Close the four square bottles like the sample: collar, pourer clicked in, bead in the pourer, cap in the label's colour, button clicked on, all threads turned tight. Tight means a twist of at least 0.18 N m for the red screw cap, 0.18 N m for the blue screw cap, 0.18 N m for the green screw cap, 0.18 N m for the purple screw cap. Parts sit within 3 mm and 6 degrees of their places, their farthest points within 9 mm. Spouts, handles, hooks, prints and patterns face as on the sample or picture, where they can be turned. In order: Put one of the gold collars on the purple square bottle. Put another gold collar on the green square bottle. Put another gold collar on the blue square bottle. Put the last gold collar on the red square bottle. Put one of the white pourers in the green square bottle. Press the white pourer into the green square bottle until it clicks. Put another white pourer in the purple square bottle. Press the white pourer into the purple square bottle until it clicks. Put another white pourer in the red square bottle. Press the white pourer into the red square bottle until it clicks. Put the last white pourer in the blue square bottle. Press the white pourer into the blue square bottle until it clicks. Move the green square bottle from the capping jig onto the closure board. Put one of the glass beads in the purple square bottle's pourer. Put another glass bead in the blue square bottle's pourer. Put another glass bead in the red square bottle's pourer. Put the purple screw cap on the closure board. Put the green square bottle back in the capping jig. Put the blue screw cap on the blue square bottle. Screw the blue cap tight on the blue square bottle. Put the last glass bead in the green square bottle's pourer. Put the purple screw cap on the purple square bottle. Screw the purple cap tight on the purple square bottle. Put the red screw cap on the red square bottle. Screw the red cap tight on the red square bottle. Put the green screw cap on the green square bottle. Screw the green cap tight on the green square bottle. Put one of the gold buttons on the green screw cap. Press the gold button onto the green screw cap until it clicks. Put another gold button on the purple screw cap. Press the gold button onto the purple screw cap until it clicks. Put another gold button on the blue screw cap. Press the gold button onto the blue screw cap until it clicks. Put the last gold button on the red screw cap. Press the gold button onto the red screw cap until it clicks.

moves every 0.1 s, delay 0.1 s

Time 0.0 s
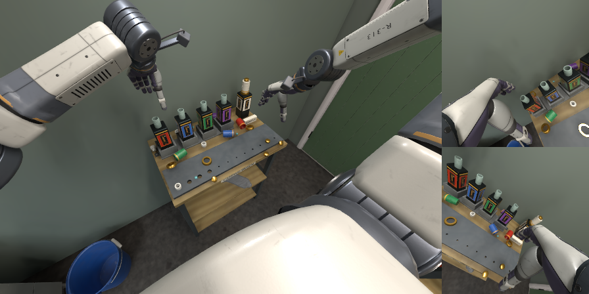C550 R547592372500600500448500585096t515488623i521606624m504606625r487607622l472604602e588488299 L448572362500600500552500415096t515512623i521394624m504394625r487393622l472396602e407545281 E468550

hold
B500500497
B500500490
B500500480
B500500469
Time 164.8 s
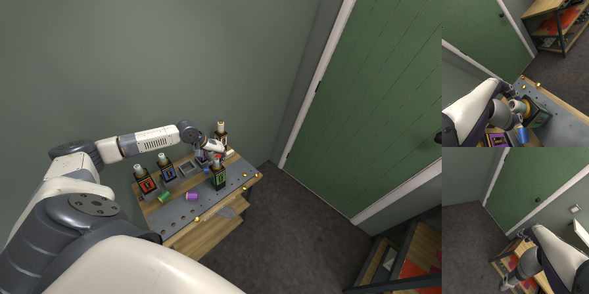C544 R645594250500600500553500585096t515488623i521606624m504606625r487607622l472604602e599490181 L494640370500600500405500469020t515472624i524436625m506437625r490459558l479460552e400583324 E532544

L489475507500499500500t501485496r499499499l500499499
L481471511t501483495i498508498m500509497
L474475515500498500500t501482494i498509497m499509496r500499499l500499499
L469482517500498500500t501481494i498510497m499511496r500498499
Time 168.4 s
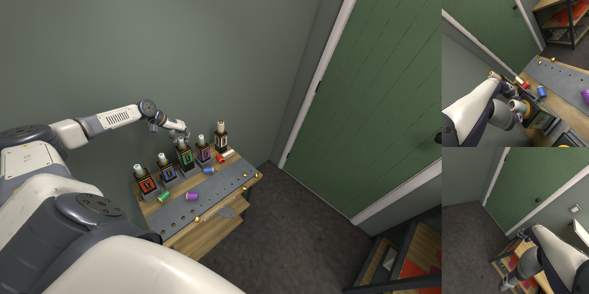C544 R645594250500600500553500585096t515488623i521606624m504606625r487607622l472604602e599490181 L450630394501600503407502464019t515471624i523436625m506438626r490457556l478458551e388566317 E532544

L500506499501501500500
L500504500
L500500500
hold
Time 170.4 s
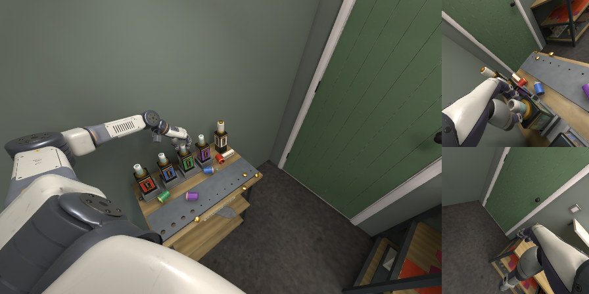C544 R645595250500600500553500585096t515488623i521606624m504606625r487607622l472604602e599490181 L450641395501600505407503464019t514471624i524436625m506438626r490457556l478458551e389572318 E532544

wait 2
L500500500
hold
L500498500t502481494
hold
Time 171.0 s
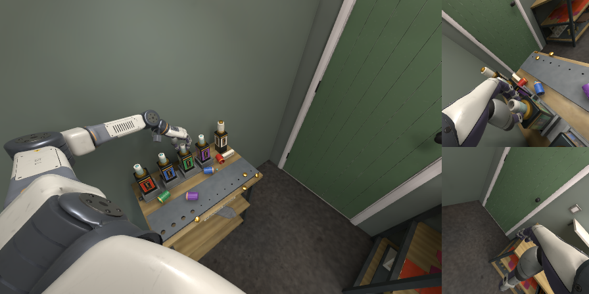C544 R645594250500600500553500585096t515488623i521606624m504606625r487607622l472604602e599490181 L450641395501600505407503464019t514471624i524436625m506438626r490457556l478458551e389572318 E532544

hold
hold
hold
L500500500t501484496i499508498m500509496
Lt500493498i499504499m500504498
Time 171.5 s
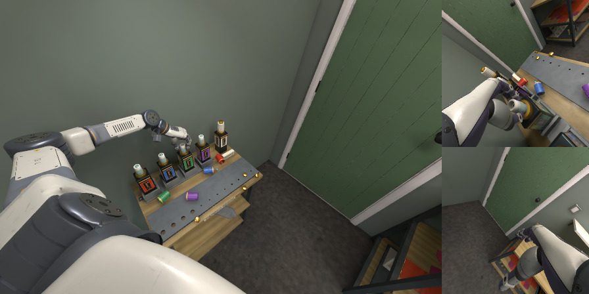C544 R645594250500600500553500585096t515488623i521606624m504606625r487607622l472604602e599490181 L450641395501600505407503464019t515471624i524436625m506438626r490457556l478458551e389572318 E532544

Lt500501500i500499500m500499500
Lt500503500i500497500m500497500
Lt500504500i500495500m500496500
Lt500514500i500486500m500484500r500502504l500501503
Lt500512500r500501503
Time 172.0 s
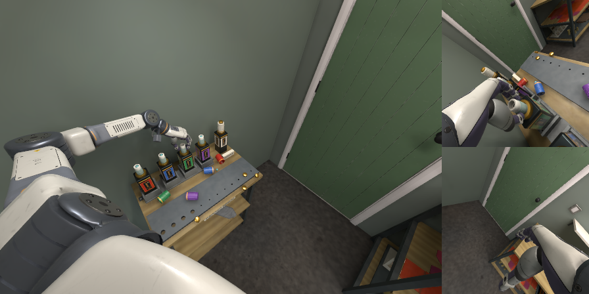C544 R645594250500600500553500585096t515488623i521606624m504606625r487607622l472604602e599490181 L450641395501600505407503464026t515475624i524433625m506434626r490457556l478458551e389572318 E532544

Lt500508500m500490499r500502506l501502506
Lt500502500r500500504l500501503
Lr500500504l500500503
Lr500500502l500500502
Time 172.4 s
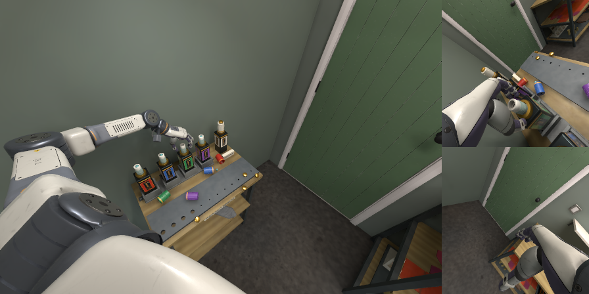C544 R645594250500600500553500585096t515488623i521606624m504606625r487607622l472604602e599490181 L450641395501600505407503464051t515486624i524421625m506420625r490459562l478460556e389572318 E532544

L500492499r500500502
L500482498r500500502
L506474494500497501500l501500501
L515473489501493502500r500501501
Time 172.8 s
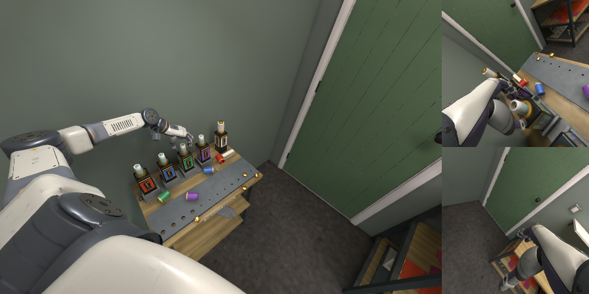C544 R645594250500600500553500585096t515488623i521606624m504606625r487607622l472604602e599490181 L450638394501600505407503464051t515486624i524420625m506420625r490459565l478460558e389570317 E532544

L524485488502489504500r500501501
L531502489503486504500l500501501
L533515494504484504500
L530519498504483504500
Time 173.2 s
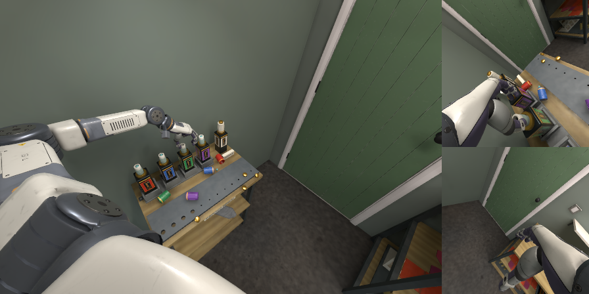C544 R645594250500600500553500585096t515488623i521606624m504606625r487607622l472604602e599490181 L459632390496600507413500451051t515486624i524420625m506420625r490460566l479461559e387565317 E532544

L528523501505482505500
L527525502505480506500
L529529503506477507500
L529534505507474507500
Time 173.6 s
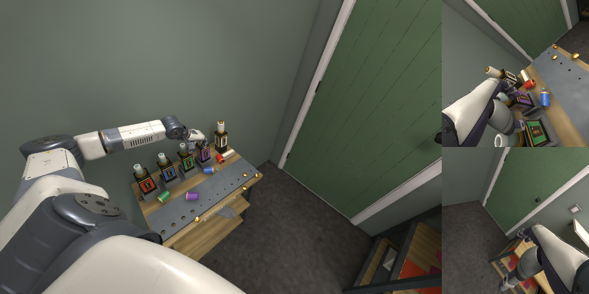C544 R645594250500600500553500585096t515488623i521606624m504606625r487607622l472604602e599490181 L471641390486598511428498431051t515486624i524420625m506420625r490460566l479461560e394578320 E532544

L528540506508473508500
L526542506508473508500
L523547505507473508500
L519550505507474508500
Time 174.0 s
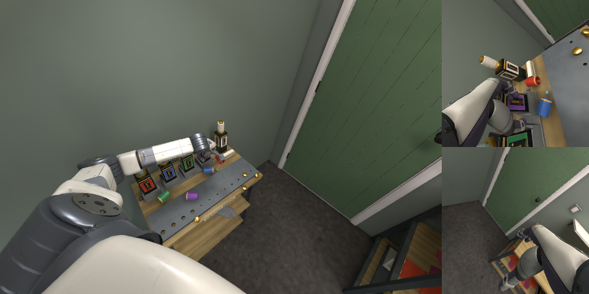C544 R645594250500600500553500585096t515488623i521606624m504606625r487607622l472604602e599490181 L482656392472595513458500409051t515486624i524420625m506420625r490460566l479461560e412600323 E532544

L513545503505480507500
L507533501503487505500
L500519500502494503500
L499508499501498501500
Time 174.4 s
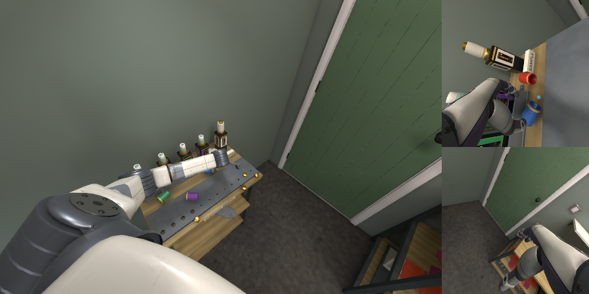C544 R645595250500600500553500585096t515488623i521606624m504606625r487607622l472604602e598490181 L487673394461592510485504401051t515486624i524420625m506420625r490460566l479461560e431613322 E532544

hold
hold
hold
hold
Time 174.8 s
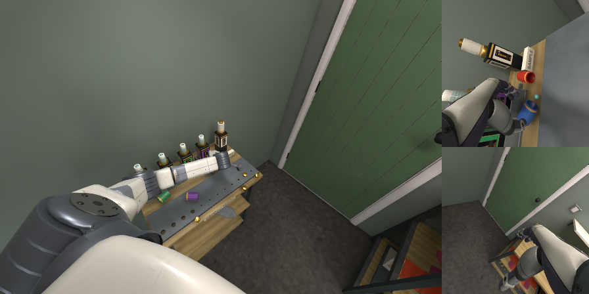C544 R645594250500600500553500585096t515488623i521606624m504606625r487607622l472604602e599490181 L487674393460591510487505401051t515486624i524420625m506420625r490460566l479461560e433614322 E532544

hold
L499501501
hold
hold
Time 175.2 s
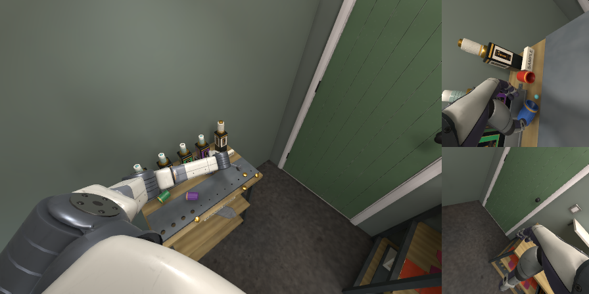C544 R645594250500600500553500585096t515488623i521606624m504606625r487607622l472604602e599490181 L487675394460591510487505401051t515486624i524420625m506420625r490460566l479461560e433614322 E532544

hold
L498510501e501500501
L496520502
L495524502
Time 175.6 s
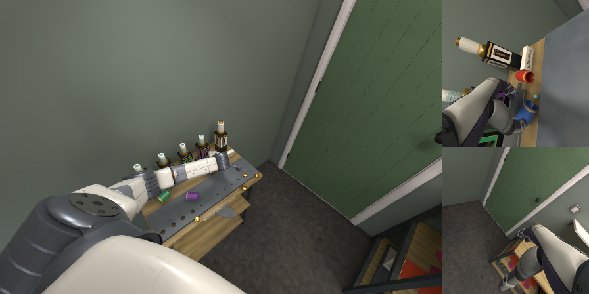C544 R645594250500600500553500585096t515488623i521606624m504606625r487607622l472604602e599490181 L486677394460591510487505401051t515486624i524420625m506420625r490460566l479461560e433614322 E532544

L495521501
L497516500
L498510500
L498504501
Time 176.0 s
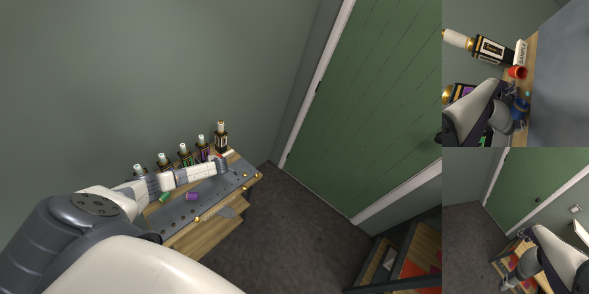C544 R645594250500600500553500585096t515488623i521606624m504606625r487607622l472604602e599490181 L485685394460591510487505401051t515486624i524420625m506420625r490460566l479461560e435616321 E532544

Lm500500501
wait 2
Lt500495500i500505500m500505500
Lm500506500
Lt500495500i500505500m500506500
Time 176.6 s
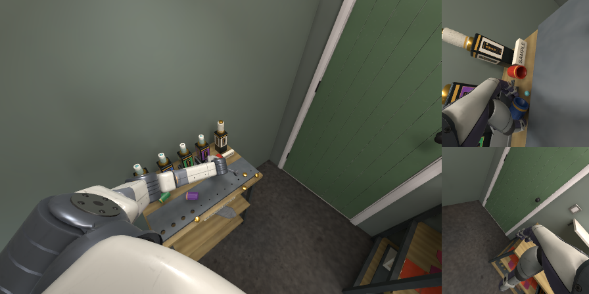C544 R645594250500600500553500585096t515488623i521606624m504606625r487607622l472604602e599490181 L485686394460591510487505401048t515485624i524422625m507423626r490460566l479461560e435616320 E532544

L501500500t500496500i500505500m500506500
Lt500496500i500505500m500506500
Lt500501500i499500500m500506500
Lt500499500i500502500m500501500
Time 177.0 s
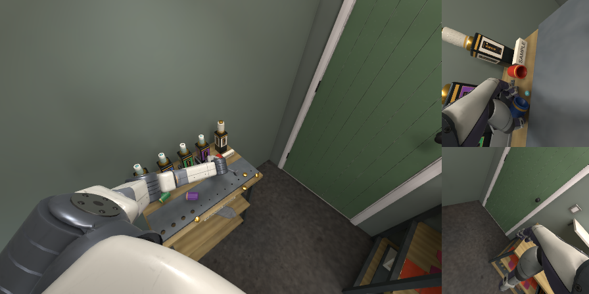C544 R645594250500600500553500585096t515488623i521606624m504606625r487607622l472604602e599490181 L485686395460591510487505401037t515481624i524427626m507431626r490460566l479461560e435616320 E532544

Lt501490498i499505499m500503498r500500499l500499499
Lt501481496i499509498m499506497r500500497l501500497
Lt502476494i499511497m499510496l501500497
Lt502478495r500500497l501499497
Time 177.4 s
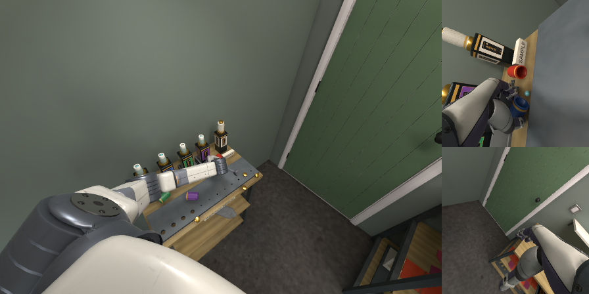C544 R645594250500600500553500585096t515488623i521606624m504606625r487607622l472604602e599490181 L485686395460591510487505401035t515480624i524428625m506432625r490460565l479461559e435616320 E532544

Li499511497m500511496r500500497l501499497
Li499511498r500500497
Lm500510497r500500497l500500498
hold
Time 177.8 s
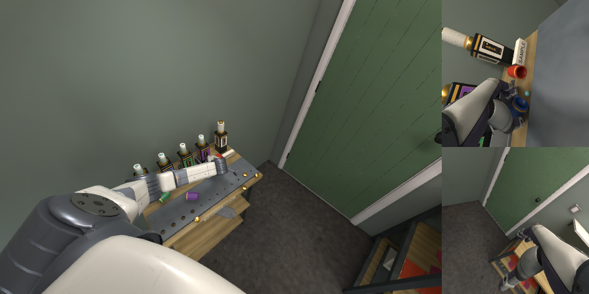C544 R645594250500600500553500585096t515488623i521606624m504606625r487607622l472604602e599490181 L485686395460591510487505401034t515480624i524429625m506433625r490460561l479460555e435616320 E532544

L500499500r500499497l500500498
L502490498500500501500
L504479494501500503500
L499467485502503511500r499499499l500499499
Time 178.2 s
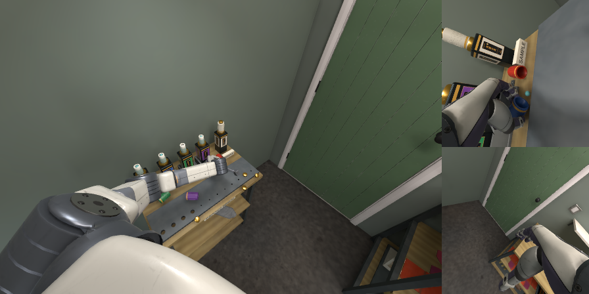C544 R645594250500600500553500585096t515488623i521606624m504606625r487607622l472604602e599490181 L485684394460591510487505401034t515480624i524429625m507432625r490459558l479460552e435616321 E532544

L492460475504506520500
L482456473505508527500e485488506
L474456476506508531500t503478495r500499499l500499499e484485508
L468458481506509534500
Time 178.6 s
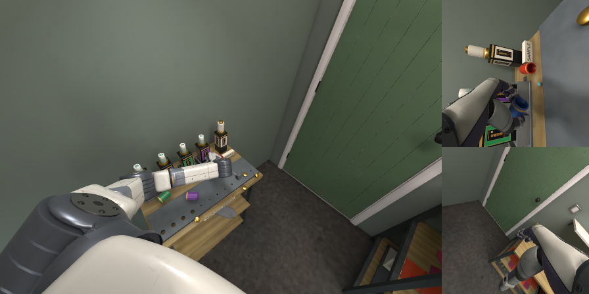C544 R645594250500600500553500585096t515488623i521606624m504606625r487607622l472604602e599490181 L481668386440578518478506403034t515480624i524429625m507432625r490458557l478459552e430613322 E532544

L466462483506509536500
L464463485507509537500
L462464486507509537500
L460466487507510536500
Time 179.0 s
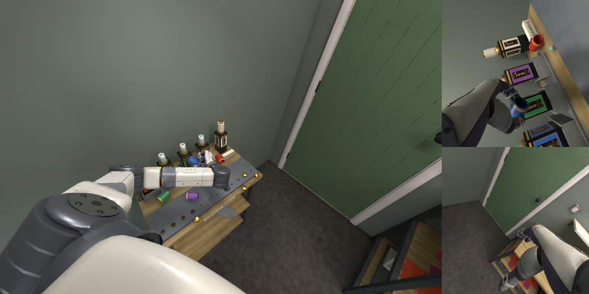C544 R645594250500600500553500585096t515488623i521606624m504606625r487607622l472604602e599490181 L467650379414539534464501407033t515479624i524429625m507432625r490458556l478458551e422607324 E532544

L457467489507510536500
L453468491507509535500
L450470494506508533500
L450478499505507528500e466464494
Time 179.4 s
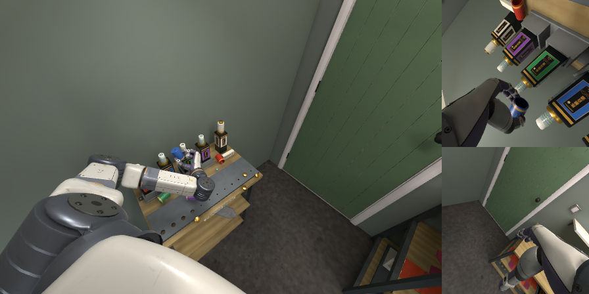C544 R645594250500600500553500585096t515488623i521606624m504606625r487607622l472604602e599490181 L449634375413489548453489413033t515479624i524429625m507432625r490458556l478458551e409596324 E532544

L454487503505506523500
L468497507503504515500
L481505507502502509500
L493505505501501504500
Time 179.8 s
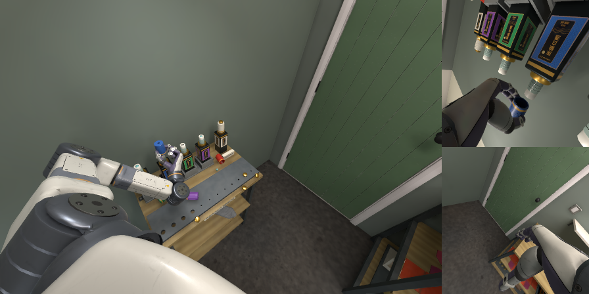C544 R645594250500600500553500585096t515488623i521606624m504606625r487607622l472604602e599490181 L432627376427459554451478416033t515479624i524429625m507432625r490458556l478458551e397584321 E532544

hold
hold
L500500500
hold
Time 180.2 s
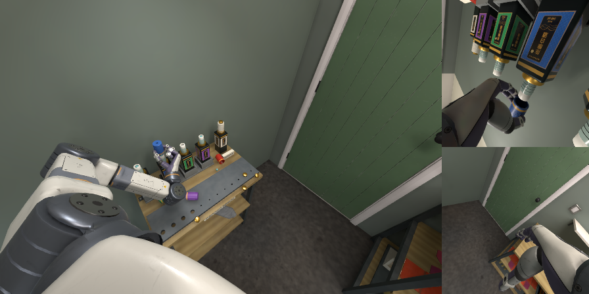C544 R645594250500600500553500585096t515488623i521606624m504606625r487607622l472604602e599490181 L430628377429455554451477416033t515479624i524429625m507432625r490458556l478458551e397584320 E532544

L500502500500501499500
L500504499501503498500
L500506498501505497500
L500508498501504498500
